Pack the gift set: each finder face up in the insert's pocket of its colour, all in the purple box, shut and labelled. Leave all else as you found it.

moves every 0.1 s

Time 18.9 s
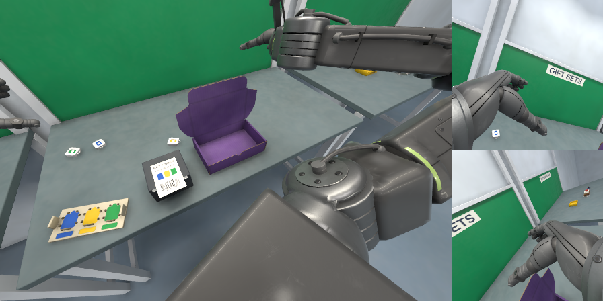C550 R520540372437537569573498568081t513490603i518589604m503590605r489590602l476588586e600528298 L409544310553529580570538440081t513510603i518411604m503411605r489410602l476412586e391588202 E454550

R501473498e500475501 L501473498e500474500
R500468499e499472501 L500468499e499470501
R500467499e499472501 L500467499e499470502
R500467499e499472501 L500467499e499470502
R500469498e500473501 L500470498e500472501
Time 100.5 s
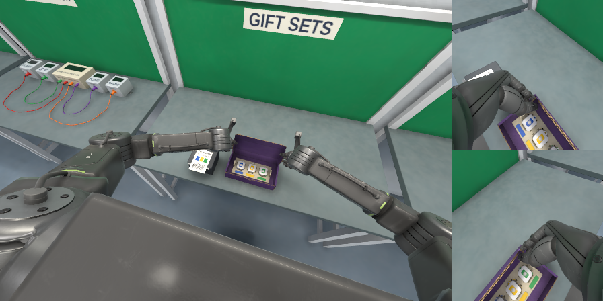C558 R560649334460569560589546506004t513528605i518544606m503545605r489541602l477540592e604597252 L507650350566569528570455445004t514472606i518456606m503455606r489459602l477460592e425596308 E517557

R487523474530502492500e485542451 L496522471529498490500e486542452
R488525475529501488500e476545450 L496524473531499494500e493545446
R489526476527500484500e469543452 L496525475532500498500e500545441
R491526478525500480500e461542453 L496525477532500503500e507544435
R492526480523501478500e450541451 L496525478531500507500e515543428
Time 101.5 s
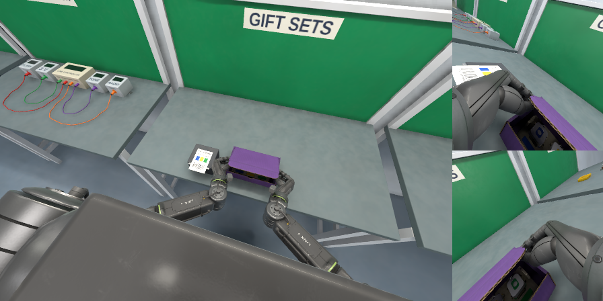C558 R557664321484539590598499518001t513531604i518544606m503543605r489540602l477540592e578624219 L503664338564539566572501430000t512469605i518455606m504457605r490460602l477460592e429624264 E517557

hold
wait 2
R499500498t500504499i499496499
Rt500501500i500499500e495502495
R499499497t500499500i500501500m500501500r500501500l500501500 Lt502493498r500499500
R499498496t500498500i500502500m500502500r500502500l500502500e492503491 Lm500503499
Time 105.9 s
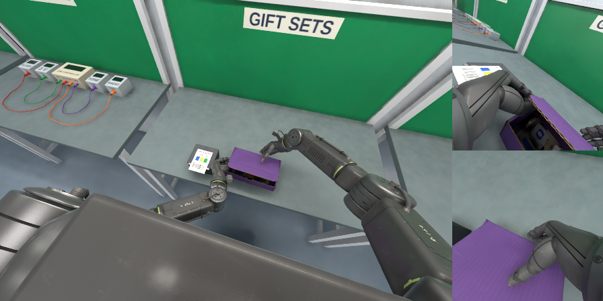C558 R542667345436570467519555581081t513490603i518586605m503590605r489590602l477588586e584596272 L503664336563539566572502430003t513471605i518454606m504456605r490459602l477459592e428624262 E517557

R500500492 L497496490t500502500i500497500m500497500r500496500l500496500e499502485
L491489476t500504500i500495500m500495500r500494500l500495500
L485482460499502499500t500509500i500489499m500489500r500487500l500485500
L481477448497508498500t500514500i500485500m500488500r500484501l500481500
L482476445494515496500t500510499i500488499m500487500l500484500
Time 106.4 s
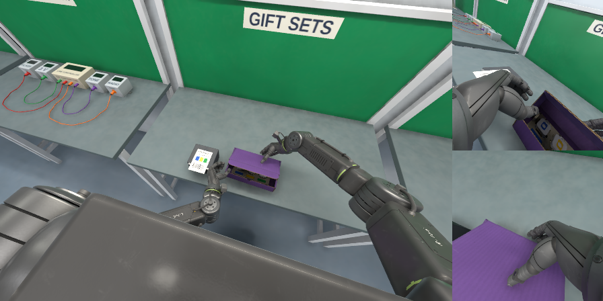C558 R542667343436570469520555581081t514489603i518587605m503590605r489590602l477588586e586596270 L499659326565540564570501429022t513479605i518444606m504446605r490445602l476444592e421623253 E517557

L493478451491523494500t500505500r500492500l501492500e449474488
Rt499500500 L506480461489528493500t500501500l500496499e459476495
Rt499500500 L519482470488531492500e470481501
L526483476488533492500e478485510
Re501497501 L530484478488533492500e482485525
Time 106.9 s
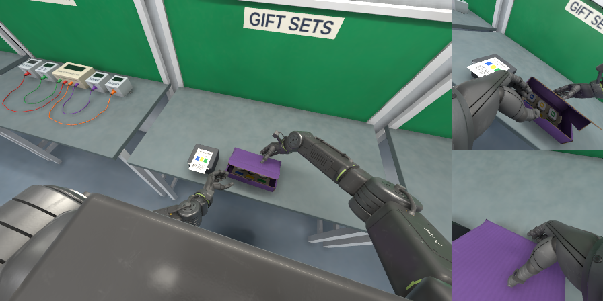C558 R542667343436570469520554581081t513489603i518587605m503590605r489590602l477588586e586596271 L503651309588540526535481408035t513484605i518437605m504438605r490437602l477435591e406614250 E517557

L531484479487533491500e485484542
Rt499501500 L531484478487533491500e488481555
L531485478487533492500
L531486479487533492500
R500500498501500500500 L531486480487533493500
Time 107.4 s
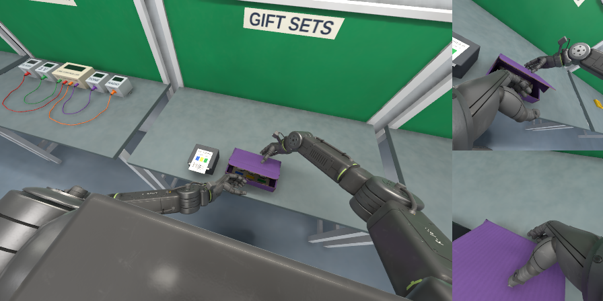C558 R542667343436570469520554581081t513489603i518587605m503590605r489590602l477588586e587595271 L517645298593530477489463408035t513484605i518437605m504438605r490437602l477435591e402608270 E517557

R500502497504500499500 L536487484488530493500
R499504496506500498500 L540489488490525495500
R499504496506500498500t499502500 L540493495494517497500
Rt499503500 L536496499
L525499501499504500500
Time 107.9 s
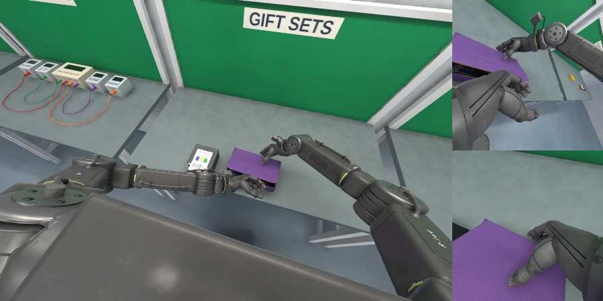C558 R542669343437573473521549584081t513490603i518588605m503590605r489590602l477588586e588596269 L531641294584520450463455419035t513484605i518437605m504438605r490437602l477435591e412603292 E517557

Rt499504500
Rt499505501
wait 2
Rt499503501
hold
L500500500
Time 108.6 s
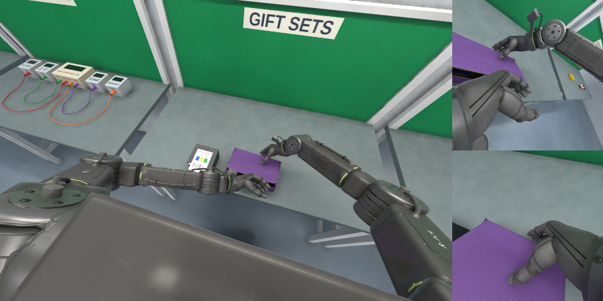C558 R542669343437573473521549585081t513492603i518588605m503590605r489590602l477588586e588596269 L533642294584520450463455419035t513484605i518437605m504438605r490437602l477435591e416604294 E517557

hold
hold
hold
hold
Rt499502500
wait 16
R500499498 L501500502
R500499498499501500500 L502501505
R500499497498501501500 L504502508
R499499496 L505504510
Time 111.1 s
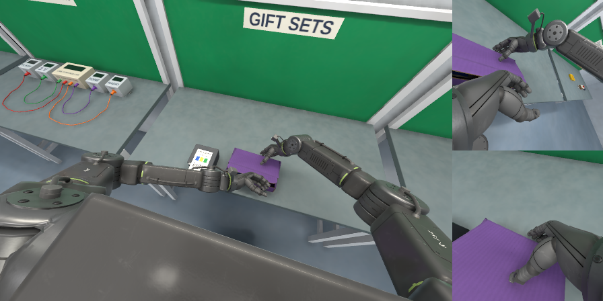C558 R542669342437572473522550584081t513494603i518588605m503590605r489590602l477588586e589596269 L534642296584520450463454419035t513484605i518437605m504438605r490437602l477435591e417603295 E517557

R499499496498500501500 L504507510
R499499496 L503511507
R500499497 L501515503
L500519499
R500499498 L499522497
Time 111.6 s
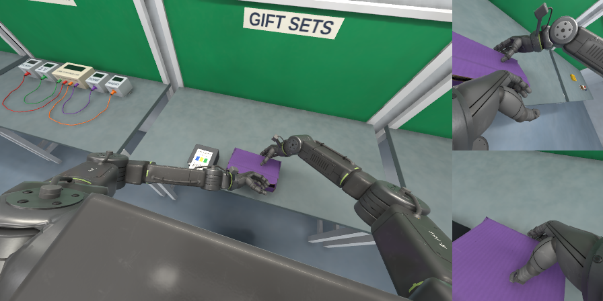C558 R542668341436572471521552583081t512494603i518588605m503590605r489591602l477588586e589596268 L535648299584520450462455419034t513484605i518437605m504439605r490438602l477435591e419605296 E517557

Rt500498500 L499524496m499499500r500499500
Rt500497500m500499500 L499524497m499498500
Rt500496500 L499525498
Rm500496501r500496501 L501524503m499496500r500498500
Rr500495502 L503523507r500497501
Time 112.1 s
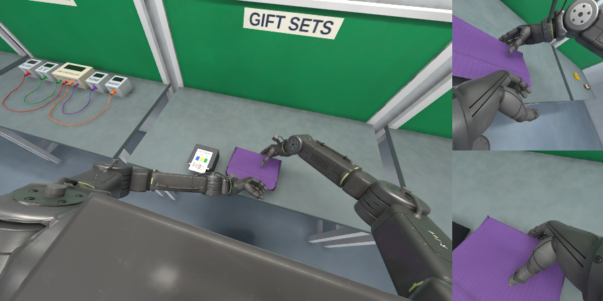C558 R542668342437572472521551583081t512490603i518590604m503594604r490594601l477589585e589596269 L535657298584520450463454419034t513484605i518437605m504439605r489440602l477435591e421609292 E517557

Rm500494501r500494502 L504519511501501500500m499496501
R497501496500500500500i499499500r500492503 L504516513m499495501r501495500
R497502494502500500500m500491502r500490503 L505512516m498495501r501494500
R496503493503500499500m500490502r500489503 L505508516m498494500
R497502494503500499500m500491502r500490502 L505505514r502496500
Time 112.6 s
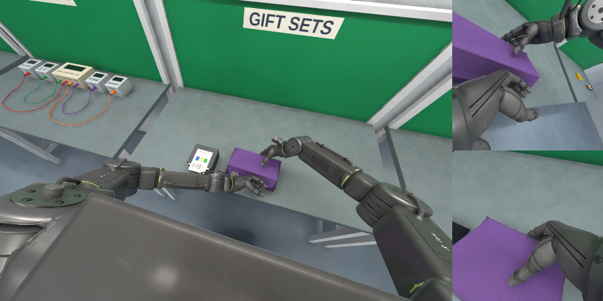C558 R542669341437574474522548585081t512490603i518586605m504590605r490590602l477588586e590596267 L537663302584520450463454419035t513484605i518437605m502437605r489435603l477435591e426610293 E517557

R498501496502500499500 L504503510r501500500
R499500497 Lr500502500
Lr500503500
Rm500497501r500496502 L500499501m501497500
L500499501m501498500
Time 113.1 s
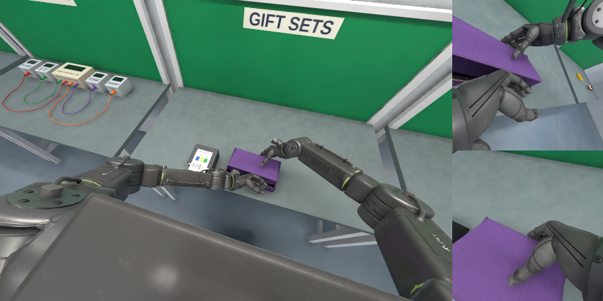C558 R542669341438574475522547586081t512490603i517586605m504588606r490588603l477588586e590597267 L537664305584520450462455419035t513484605i518438605m502436605r490436603l477435591e428610295 E517557

Rm500497500r500497501
Rm500498500
Li500500501
Rr500498501 Lm501499501
Rm499498500 Lm501499500
Rm499499500 Lm501499500
Rr499498500
Ri501503499m500499500 Li500500499m500499500
Rm500499500
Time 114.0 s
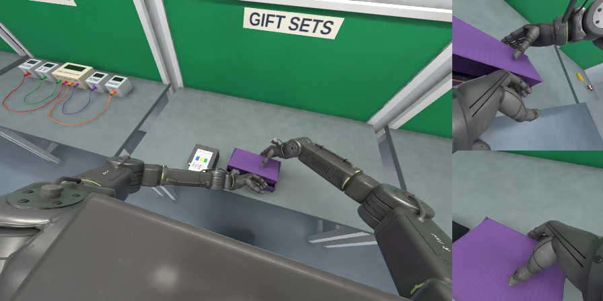C558 R542669341438574475522547586081t512490603i517586605m503589605r489589602l477588586e590597267 L537664305584520450462455419034t513484605i518438605m504437605r490437603l477435591e428609295 E517557

Rr500499500
Rm500499500
R499501498501501499500
R499502497504501498500i500502499m500499500 L500500500
R499503496507500497500 L500501500
R499504495509500497500 L500502500i500499501
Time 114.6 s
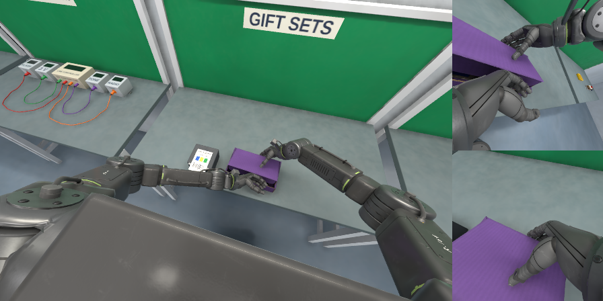C558 R542670341439576478523543587081t512490603i518586605m503589605r489589602l477588586e591597266 L537664305584520450462455419034t513484605i518438605m504438605r490437603l477435591e428609295 E517557

R499504495509500497500i500503499m500500501 L501502499
R498505495509500497500i500504499m500501500
R497505495509500497500t499500500r500500501 L500499498
R497506495508500497500t498500500r500501500 L499498498
R497506496508500497500t497501500i499500500 L498498495
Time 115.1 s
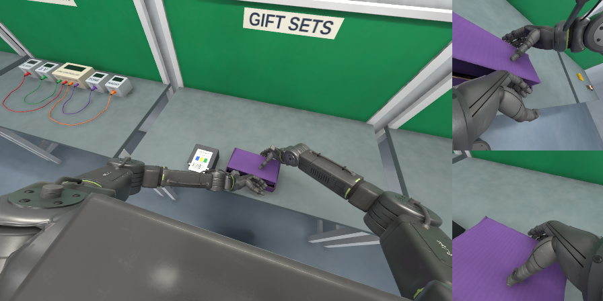C558 R541671340442581487524532592081t515489603i518590604m503590605r489589603l477588586e593598263 L537665304584520450463454419034t513484605i517438606m503437605r490437603l477435591e428610295 E517557

R498507496508500497500t496501500i500499500e501505494 L496498491i500499500
R498506496509500497500 L494498484
R499506497509500497500 L492496478
R499505497509500497500t496502500 L491495476m500501500
R499504497508500498500 L493494479
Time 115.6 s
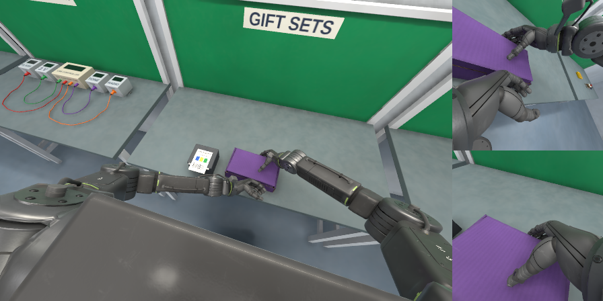C558 R541673339446584496525521594081t514489603i518589604m503590605r489590602l477588586e594601259 L535664298584520450462455419035t513484605i517437606m504436605r490437603l477435591e424612290 E517557

R499504498507500498500l499500500 L495494483
R500504498507500498500 L496494486
R500504499506500498500 L496495490
L497497493
Rt497503500
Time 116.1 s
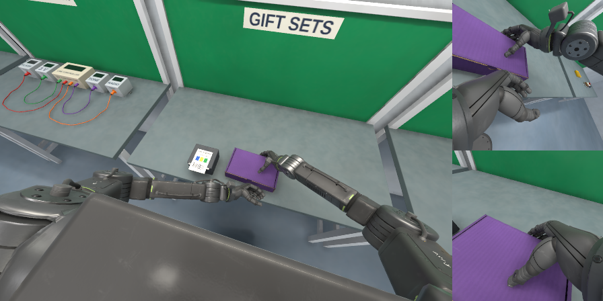C558 R541674340448585503526513596081t513488603i518589604m503590605r489590602l477588586e593604256 L533663293584520449462455419035t513484605i517437606m504437605r490437603l477435591e421612287 E517557

Rt497504500
hold
Rt496504501
Rt496505501
Rt497505501
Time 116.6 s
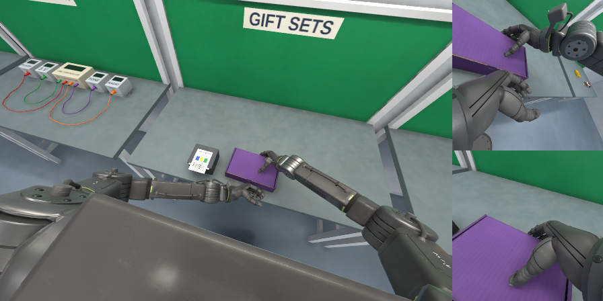C558 R541675340448586503526512596081t511491603i518589604m503590605r489590602l477588586e593604256 L533662293584520449462455419035t513484605i517437606m504437605r490437603l477435591e421612287 E517557

Rt498505501
hold
Rt499503500l498499500
hold
hold
Rt499503501
Rt500502501
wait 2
Rl498501499
Rt500502500
Rl499502499
hold
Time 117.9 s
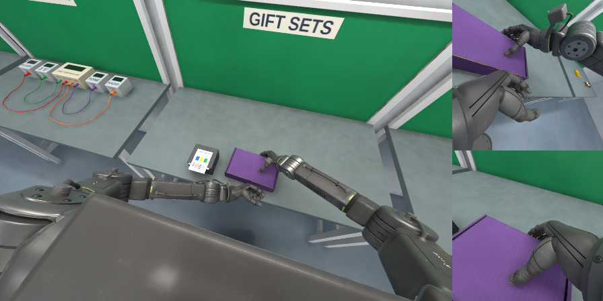C558 R541675340448586503526512596081t513492603i518589604m503590605r489590602l476588586e593604256 L533662293584520449462455419035t513484605i517437606m504437605r490437603l477435591e421612286 E517557

hold
Rl499501499
Rl501500500
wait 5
Rt500502500
hold
Rt501502501
hold
Rl500499501
R499500499
hold
hold
Rt499501500
Rl499500500
hold
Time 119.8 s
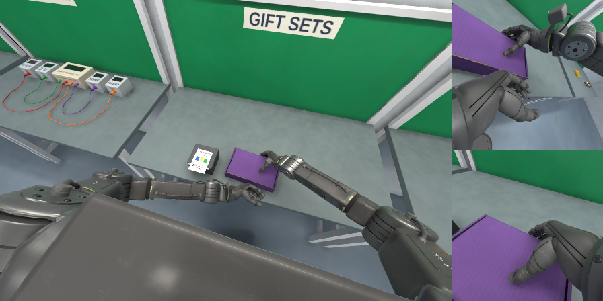C558 R541675339448585503526512596081t514493603i518589604m503590605r489590602l477588586e593604256 L533662293584520449462455419035t513484605i517437606m504437605r490437603l477435591e421612286 E517557

hold
hold
hold
Rt499501500
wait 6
R500498499 L492495494503500498500t500495500i500506500m500504500r500505500l500505500
R500495500 L485490491507501495500t500494500i500508500m500505500r500506500l500506500
R500491500 L478488495516501488500t500494500m500505500r500506500l500506500
R500488501t499499500 L476488503526500482500t500497500i500503499r500504500l500504500e483513450
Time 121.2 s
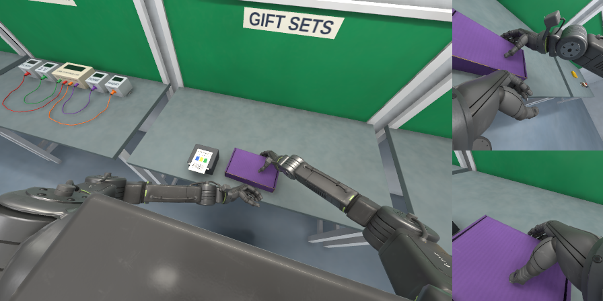C558 R541674339448585503526512596081t513493603i518589604m503590605r489590602l476588586e593604256 L529660291584520450460462417024t513479605i517444606m504442605r490442603l476441591e416613282 E517557

R501486501t500497500l501500500 L473491510533497480500t500495499i500504499
R502485501t500497500 L469494513537492482500t500498500i500501500m500502500
R503484500t500498500 L465497515539487486500t500497499i500502499
R505484499 L462499516539483489500t500497499
R509483497 L459502516539479494500t499500500i500499500m500501500
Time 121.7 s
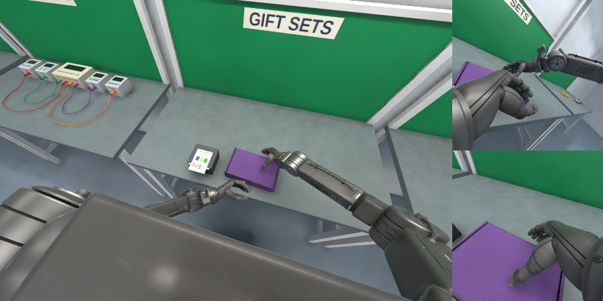C558 R542668340448585504526511596081t512490603i518589604m503590605r489590602l477588586e596602256 L518657298593520469465516408016t513475604i517447605m504445605r490444603l476443591e414619256 E517557

R514482495 L457504515537476498500
R517481493e518485495 L456505514535473503500
R519481493 L454506513533471507500
R519483492501501497500 L453508511532470511500
R519486492502502494500 L452509510530470514500
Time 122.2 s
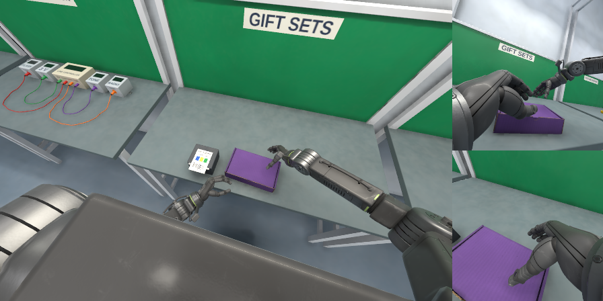C558 R549661338449586504526511596081t512490603i518589604m503590605r489590602l477588586e603597253 L500659305595528514494560420018t512476604i517446605m504445605r490444603l476443591e421621234 E517557

R518489492503502490500 L452510508528469518500e523498462
R517491493503503489500 L451510506525469520500e516497469
R516493493503503488500 L451510503523469523500e509495475
R516494493503503488500 L450509502521470525500e505494480
R516494493504503487500 L451508500520471528500e502493482
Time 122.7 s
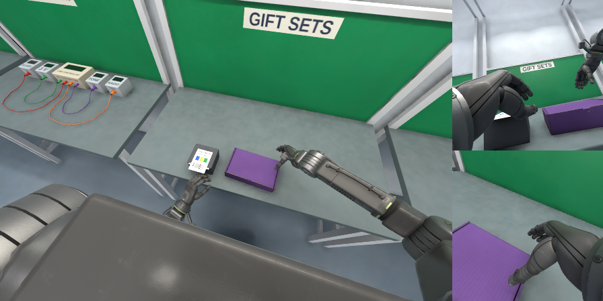C558 R556658336461591509531504595081t512490603i518589604m503590605r489590602l477588586e607596249 L482663310573537557502583444018t512476604i517446605m504445605r490444603l476443591e426619221 E517557

R516494494504503487500 L453508500517472529500e502494486
R516494494504503487500 L463510507514476525500e503499497
R515494494504503488500 L475512516510482519500e505505509
R514496494503503489500 L489511522506489512500e503509519
R511496495502502492500 L498509522e499509521
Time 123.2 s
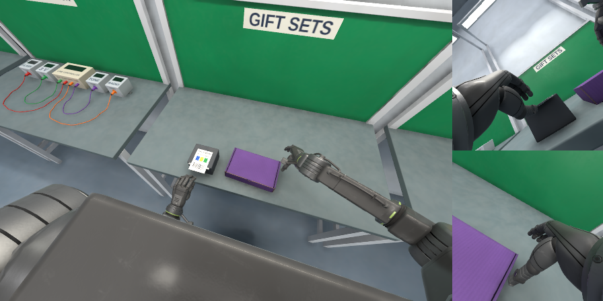C558 R564656334479597516535492593081t512490603i518589604m503590605r489590602l477588586e608596246 L465668315534540585487591462018t512476604i517446605m504445605r490444603l476443591e427619221 E517557

R507498497501501495500 L502505515
hold
hold
hold
hold
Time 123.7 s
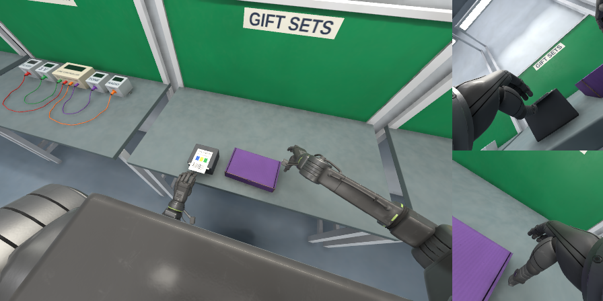C558 R566655333484597517535490593081t512490603i518589604m503590605r489590602l477588586e609595245 L465669319532540586486591462018t512476604i517446605m504445605r490444603l476443591e427620225 E517557

hold
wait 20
L500500503
L502500507
L503500512
L505500515
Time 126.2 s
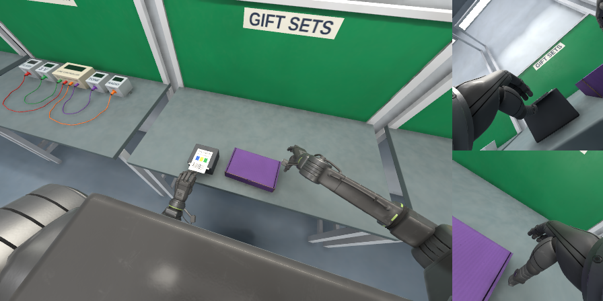C558 R566655333484597517535490593081t512490603i518589604m503590605r489590602l477588586e609595245 L466669321532541586486591462018t512476604i517446605m504445605r490444603l476443591e427621226 E517557

L505500517
L505499517
L504499515
L503499512
L502499507
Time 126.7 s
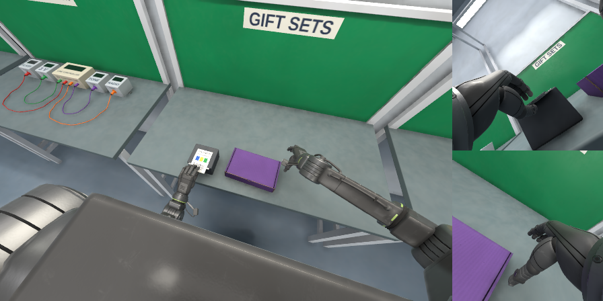C558 R565655333484597517535490593081t512490603i518589604m503590605r489590602l477588586e609595245 L468669327532540586486591462018t512476604i517446605m504445605r490444603l476443591e429623231 E517557

hold
hold
hold
hold
Lt500495500i500505500m500505500r500506500l500505500
hold
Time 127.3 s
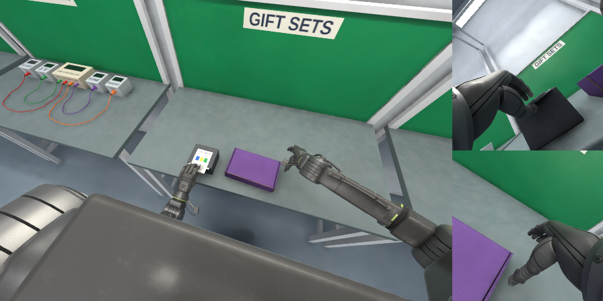C558 R565655333484597517535490593081t512490603i518589604m503590605r489590602l477588586e609595245 L468669328532541586486591462016t512475604i517446605m504446605r490446603l476444591e429623232 E517557

Li500505500m500505500r500506499l501505500
Lt500496500i500505500m500506500r500506499l501505500
Lt500496500i500505500m500505500r500506500
Lt500496500i500505500m500506500l500504500
Lt500496500i500505500m500505500r500504500l500504500
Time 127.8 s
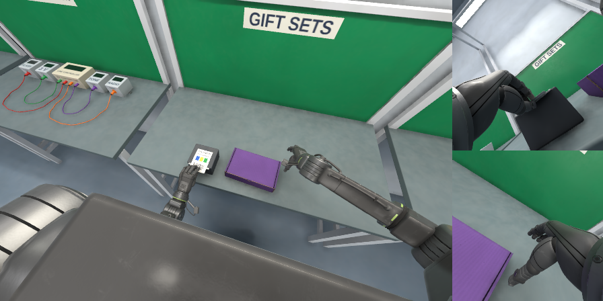C558 R565655333484597517535490593081t512490603i518589604m503590605r489590602l477588586e609595245 L468669328532541586486591462001t512468605i518455606m504455606r490456602l477452591e429623232 E517557

Lm500501500l500504500
Lt501495498i500502498m500501498r500505500l500507500
L500500500t501490496i500504498m500503498
Lm500503498r500502499
Lt501490497m500503499r501503498
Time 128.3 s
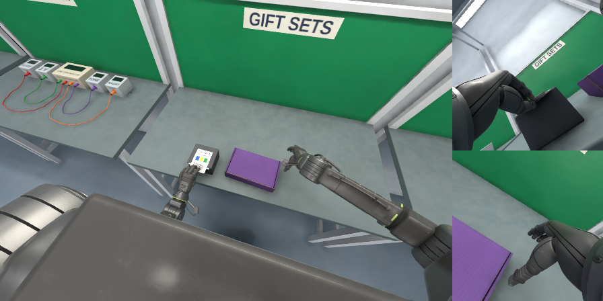C558 R565655333484597517535490593081t512490603i518589604m503590605r489590602l477588586e609595245 L468669328532540586486591462000t512467604i518456605m503456605r489458603l477460591e429623232 E517557

L499498498i499504498
L499493496
L498486494r500502499
L497477491i500504499
L497464490
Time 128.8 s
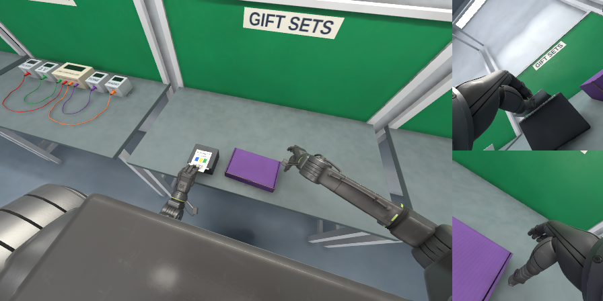C558 R565655333484597517535490593081t512490603i518589604m503590605r489590602l477588586e609595245 L468664326532541586486591462000t513466604i517456605m503457605r489459602l477460591e428622228 E517557

L498448493
L508441498
L524443502500501500500
L543457505499501500500
R500499499 L558475506499502500500
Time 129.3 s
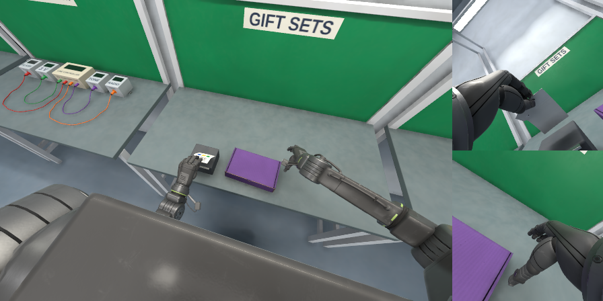C558 R566655333484597517535490593081t512490603i518589604m503590605r489590602l477588586e609595245 L476644327532542585485591461000t513466604i518456605m503457605r489460602l477460591e427618219 E517557

L568490506499502500500
L572499506499503501500
L573502507498503501500e547513516
L573503507e543512520
L573503507498503500500e540510524
